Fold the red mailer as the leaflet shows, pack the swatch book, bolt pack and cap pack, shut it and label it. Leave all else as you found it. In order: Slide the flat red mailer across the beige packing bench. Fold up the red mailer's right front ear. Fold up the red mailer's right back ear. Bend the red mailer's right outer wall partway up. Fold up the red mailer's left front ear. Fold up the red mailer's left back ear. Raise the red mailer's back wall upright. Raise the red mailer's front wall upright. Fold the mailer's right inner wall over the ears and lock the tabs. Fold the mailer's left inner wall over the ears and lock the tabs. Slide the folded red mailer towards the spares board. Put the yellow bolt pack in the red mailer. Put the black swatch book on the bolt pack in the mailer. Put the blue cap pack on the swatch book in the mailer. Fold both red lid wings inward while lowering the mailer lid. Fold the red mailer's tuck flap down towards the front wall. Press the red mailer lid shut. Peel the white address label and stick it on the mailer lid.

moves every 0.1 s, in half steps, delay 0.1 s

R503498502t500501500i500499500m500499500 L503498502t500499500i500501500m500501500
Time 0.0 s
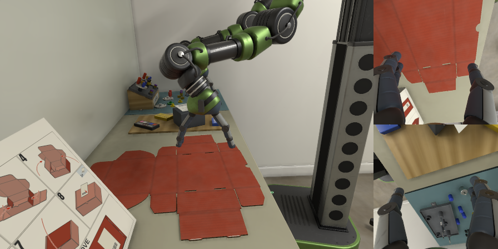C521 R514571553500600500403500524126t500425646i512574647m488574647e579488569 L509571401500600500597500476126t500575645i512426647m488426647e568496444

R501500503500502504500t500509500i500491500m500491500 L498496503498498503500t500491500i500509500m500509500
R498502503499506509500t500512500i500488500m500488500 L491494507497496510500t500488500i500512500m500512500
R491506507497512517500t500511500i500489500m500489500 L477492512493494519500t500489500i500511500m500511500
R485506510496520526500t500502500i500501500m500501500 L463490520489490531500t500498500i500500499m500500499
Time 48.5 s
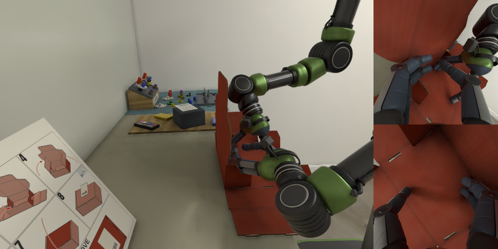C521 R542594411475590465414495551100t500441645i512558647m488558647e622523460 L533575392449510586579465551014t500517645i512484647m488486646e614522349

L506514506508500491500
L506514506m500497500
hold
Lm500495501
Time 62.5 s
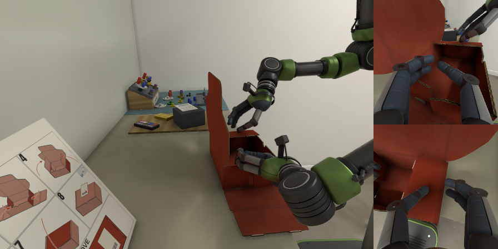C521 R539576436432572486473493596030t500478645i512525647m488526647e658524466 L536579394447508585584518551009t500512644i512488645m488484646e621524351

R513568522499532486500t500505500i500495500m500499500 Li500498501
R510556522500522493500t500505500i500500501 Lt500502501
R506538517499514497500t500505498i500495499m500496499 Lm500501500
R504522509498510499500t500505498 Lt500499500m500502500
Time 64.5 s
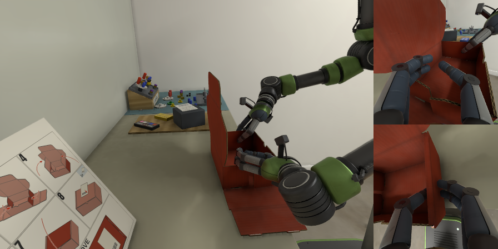C521 R542588440436572473497532595005t500490644i512510644m488515645e657524463 L536579395447508585584518551013t500514645i512486646m488482647e621524351

R500512500482500499500
R500510496509500501500t500517491m500484495 Lt500499500i500501500
R500510493530500501500t500519490m500483494 Lt500498500m500503499
R501512491538500499500 Li500502500
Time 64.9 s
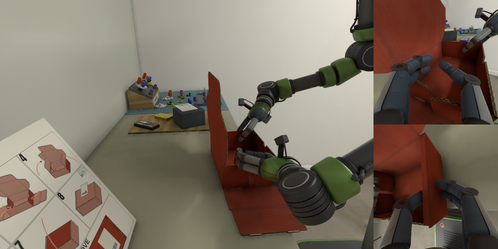C521 R542588440436570468496538592006t500489644i512509644m488515645e657524463 L536579395447508585584518551014t500515644i512486646m488482647e621524351

R500512493539500500500t500519490i500492498m500483494 Li500501500
R500512493541500501500 Lt500501500m500501500
R500514493541500501500t500519490i500489496m500482493 Li500499500
R500514493539500500500 Lt500502500
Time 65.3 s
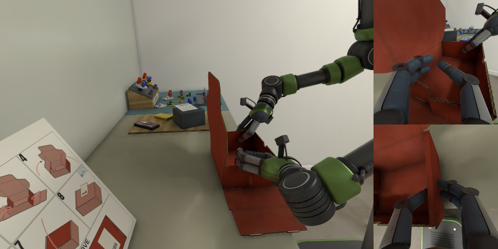C521 R542588440436575486496516599004t500491643i512511644m488514645e660523465 L536579394447508585584518551012t500513644i512487646m488483646e621524351

R500520496528500500500t500519489i500486494m500482492
R499528497 Lt500502501i500499500
R501534498t500519490i500483493m500481492 Lm500500499
R500538500t500520489i500482493m500482493
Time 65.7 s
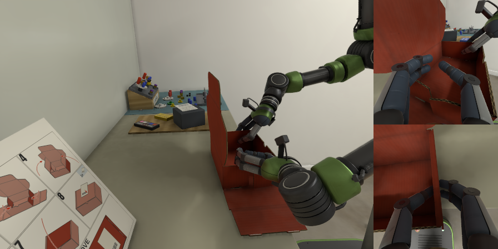C521 R542589439435576497497501600003t500493641i512513644m488513645e660523467 L536579394447508585584518551013t500515645i512486646m488482647e621524351

R502538501
R502538501t500521488i500481492m500481492
Lm500501501
hold
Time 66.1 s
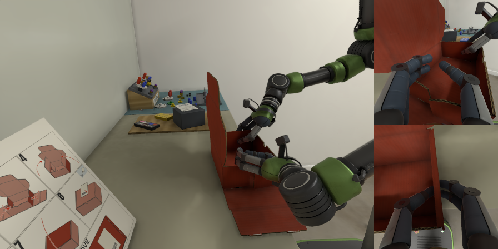C521 R542589439434575498497500600003t500493641i512513644m488513644e660523467 L536579394447507585584519551014t500515645i512485646m488482646e620523351

hold
R502524501
R502514501
R502502501
R502494501499500495500
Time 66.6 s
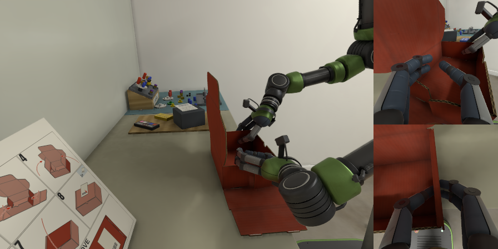C521 R542589439434575498497500600003t500493641i512513644m488513644e660523467 L536579394447508585584518551014t500515645i512485646m488482647e620524351

R502494501486500496500 Lt500501500
R501496503472498497500 Li500499500
R500498504460498497500t500519490i500483494m500482493
R500500504456498500500t500514493i500488496m500487495
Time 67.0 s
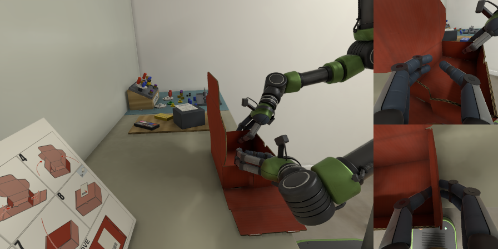C521 R542588440436576488496513599004t500492642i512512644m488514645e660523465 L536579394447508585584518551015t500516645i512485646m488482647e621524351

R498502503454500499500t500516492m500485494 Lm500500499
R498506503454500499500t500520489i500487495m500483493
R498508503454500499500t500523486i500486494m500480491
R498508503459500499500t500524485i500486494m500478491 Li500501500m500501500
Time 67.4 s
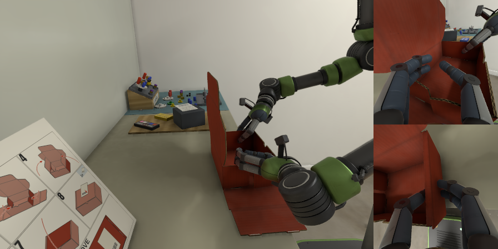C521 R542588440437572471496534594005t500491643i512510644m488515645e657524463 L536579395447508585584518551015t500516645i512484646m488482646e621524351

R498508499482502499500t500525484 Lt500498499i500502500m500502500
R498508496510502499500i500488495
R498508492531500499500
R498508492539500500500
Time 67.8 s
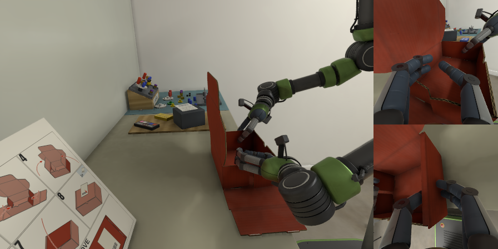C521 R542588440437571469496537593005t500490643i512509644m488515645e656524463 L536579395447508585584518551012t500514644i512486646m488483646e621524351

R498510492541500501500 Lt500501501m500501500
R500510493543500502500 Lt500502501i500499500
R500510493544500500500 Lm500501500
R500512493541500501500t500524486i500485494m500480491 Lm500500499
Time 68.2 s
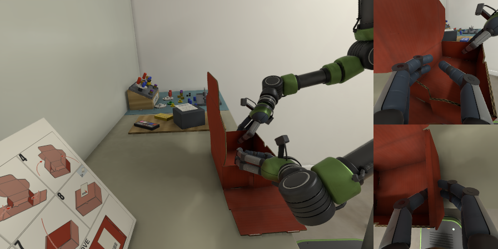C521 R542588440436575485496516599004t500492642i512511644m488514645e659523464 L536579394447508585584518551013t500514645i512486646m488483646e621524351

R499518495530500501500 Lm500499500
R499524497516500500500 Lt500501500i500499500
R500530500t500521488i500482493
R500536500i500481492 Lm500501500
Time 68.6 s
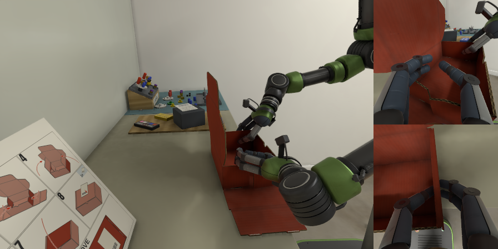C521 R542589439435576497497501600003t500494641i512513645m488514645e660523467 L536579394447508585584518551014t500515645i512485646m488482646e621524351

R500536500
hold
Li500501500
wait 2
R500522500
R500510500 Li500499500
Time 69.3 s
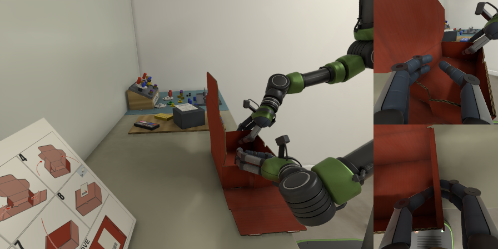C521 R542589439434575498497500600003t500494641i512513644m488514644e660523467 L536579394447507585584519551014t500515645i512485646m488482646e620523351

R500500500
R499490502498498496500
R499492502488498497500
R499494502476500497500 Li500501500m500501500
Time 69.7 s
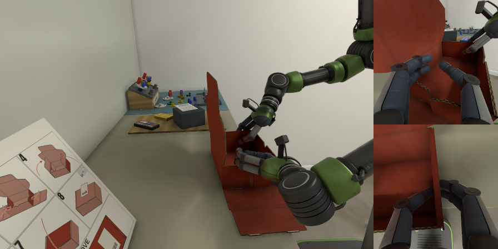C521 R542589439436576497497501600003t500493641i512513644m488514645e660523467 L536579394447508585584518551015t500515645i512485646m488482646e621524351

R500498504466500498500 Lt500499500m500502500
R500500504462500498500t500517491i500486495m500484494
R500502504461500500500t500516492i500488496m500485494
R500502504459500499500t500519490i500487495m500483493 Lm500501500
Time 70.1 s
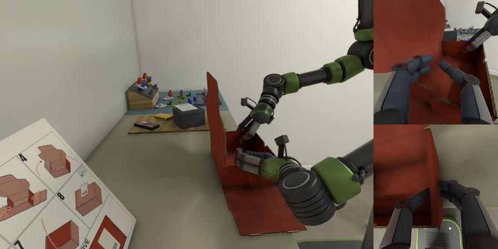C521 R542588440436576485497517599004t500492642i512512644m488514645e659523465 L536579394447508585584518551014t500515645i512485646m488482647e621524351

R498504503459500499500t500522487i500485494m500480491 Lt500501500
R498506503460500497500t500524485m500478490
R499506502460500497500 Li500499500
R499508502463500499500i500487495 Lt500501500
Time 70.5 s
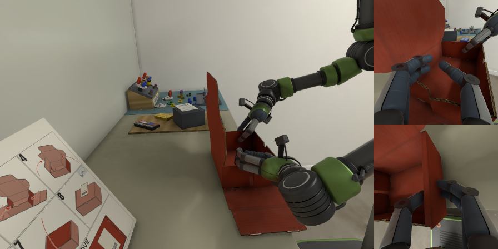C521 R542588440437570466497541591006t500490644i512510644m488516645e655524462 L536579394447508585584518551014t500515645i512486646m488482647e621524351

R500508500482500499500
R500508496507500500500 Lt500501500m500500499
R500506493526500499500t500527483i500490496
R500506493533502499500
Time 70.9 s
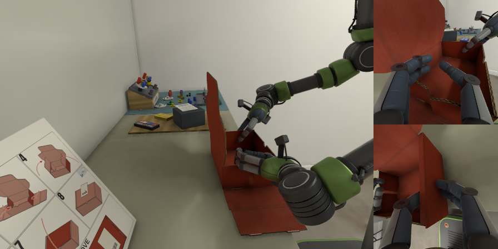C521 R542588440437568463496545589007t500489644i512509644m488517645e655524462 L536579395447508585584518551015t500515645i512485646m488482646e621524351

R500508493535502500500 Lt500499500i500501500m500502500
R500508493537500501500 Lt500497499i500503499m500503500
R500508493537500501500i500488495m500479491 Lm500504500
R501508494539500500500 Lm500503499
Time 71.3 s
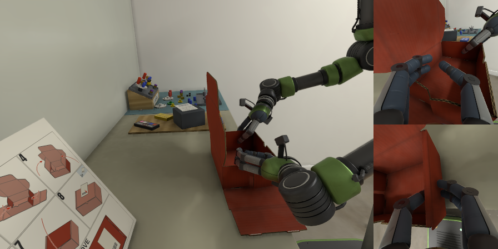C521 R542589440436574478496526597004t500492642i512511644m488515645e658523464 L536579394447508585584518551012t500514645i512486646m488483646e621524351

R500508496539500500500 Lt500501500i500500501m500501500
R500510496537500501500t500523486i500485494
R499516497526500499500 Lt500502501i500499501
R501522498t500522487i500483493m500480492 Lt500502501i500499500m500499500
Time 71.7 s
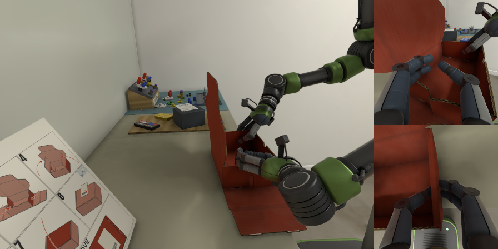C521 R542589439436576493497507600003t500493641i512513645m488514645e660523466 L536579394447508585584518551011t500513644i512487646m488483646e621524351

R500528500
R502534501t500520489i500481492 Lt500502500i500499500
R502534501501498498500 Li500499500
hold
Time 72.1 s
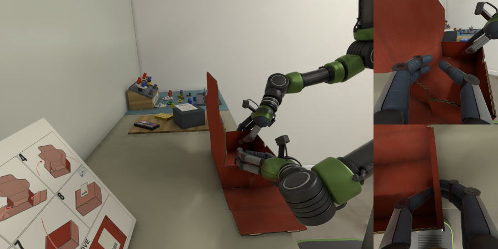C521 R542589439435576498497501600003t500494641i512513644m488514645e660523467 L536579394447507585584519551014t500515645i512486646m488482646e620523351

hold
Lt500501500m500502500
Lt500499500i500501500
hold
Lm500502499
Lt500501500
R502530501t500516493i500484495m500484494 L500498507499500502500t500496499i500504499m500504499
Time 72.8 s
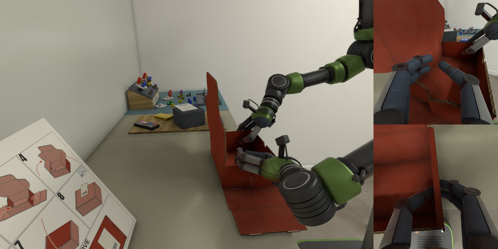C521 R542589439434575498497500600003t500494641i512513644m488514645e660523467 L536579394447507585584519551012t500514645i512486646m488482647e620523351

R500526500t500513495i500487496m500487495 L502474515490502497500t500492497i500508497m500506498
R500522500t500511496i500489497m500489496 L499460537482502492500t500489495i500510496m500509497
R500516500t500510496i500490497m500490497 L489454561475502487500t500493497i500506498m500506498
R500512500t500509497i500491498m500491498 L484466581471502485500t500495499i500504499m500504499
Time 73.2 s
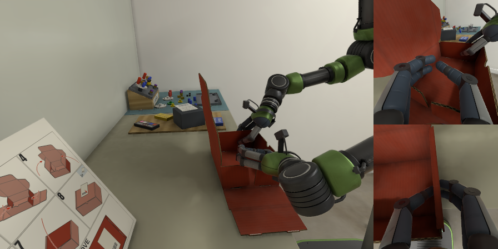C521 R542590439435576498497500600003t500493641i512513644m488514644e660523467 L536575398449515584585519548000t500505641i512494643m488489644e627525353

R500508500t500508498i500492498m500492498 L480476588471504485500t500505505i500498503m500499503
R500508500 L485488565480504490500t500504505i500499503
Rt500507498i500492498m500492498 L491494534490502494500t500502503i500500502m500500502
R500510500501500498500t500507497m500493498 Lt500498501i500503501m500504501
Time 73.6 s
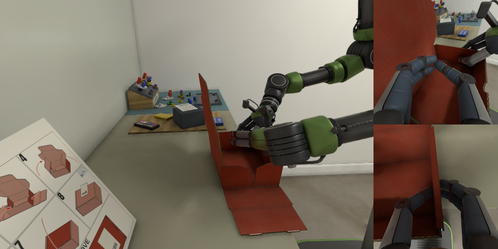C521 R542589439435576497496501600004t500492642i512514645m488514645e660523467 L534571410452531582588520544000t500507645i512493646m488489646e627525355

Lm500505500
Ri500493498 L500500500m500505500
R500500500500500500500 L500500500t500496499i500503499m500503499
Lt500492496i500507497m500505497
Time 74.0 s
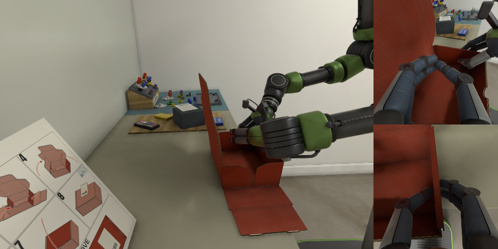C521 R542589439435576497496500600004t500492642i512514645m488514645e660523467 L534571411452532582588519544000t500506646i512495647m488494647e627525355

Lt500490495i500509496m500507497
Lt500491495m500507497
Lt500489495i500509496m500508497
Lt500491496i500508497m500506498
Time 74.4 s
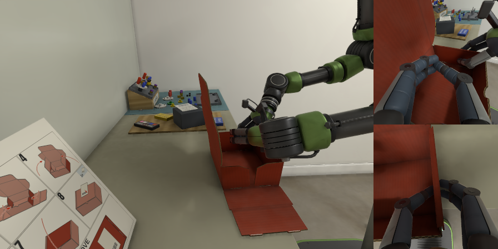C521 R542589439435576497496501600005t500492643i512514645m488514645e660523467 L533571411452532582588519544000t500503644i512497646m488496646e627525355

Lt500498499i500503499m500501500
R504506500t500504499i500495499m500495499 L501498505498500499500t500501500i500501499m500499500
R507510500501500498500i500495498m500495498 L501498514494500499500i500501499
Rt500506498i500494498m500494498 L496494537487502495500
R507510500t500508496i500493497m500493497 L490490564480502490500t500498499i500502499m500501499
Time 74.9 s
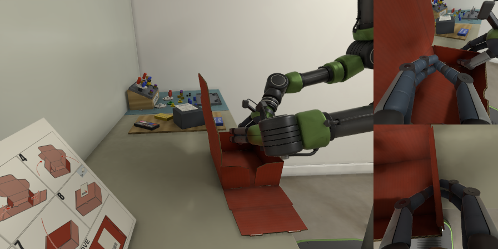C521 R542589439435576497496500600005t500492643i512514646m488514646e660523467 L533571412452534581588519544000t500504645i512496646m488495646e627525355

Rt500507497 L484488586473504486500t500497499
Rt500508497i500492498m500492498 L481490595470506487500
L484496597467510490500m500501500
L486502594465512496500
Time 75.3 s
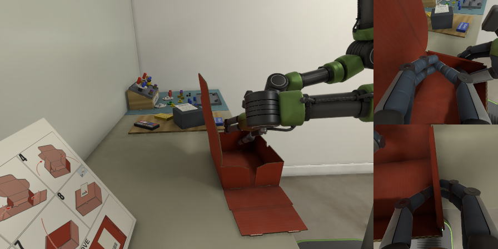C521 R542589439435576498496500600004t500492643i512514645m488514646e660523467 L531570426457549576590519538000t500504645i512496646m488495646e623524357

L492508577470512499500
L496514554480510502500i500503499
L500514528490506501500
hold
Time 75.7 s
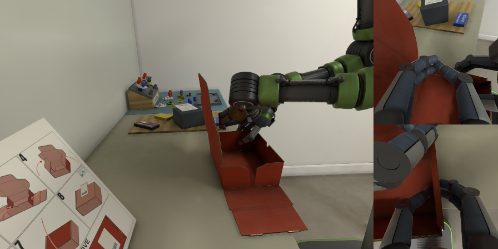C521 R542589439435576498496500600004t500492643i512513646m488514646e660523467 L529572439463561570593524529000t500504645i512496646m488495646e614522364

L501502503
hold
hold
L503510499
L502518501t500499499i500502499
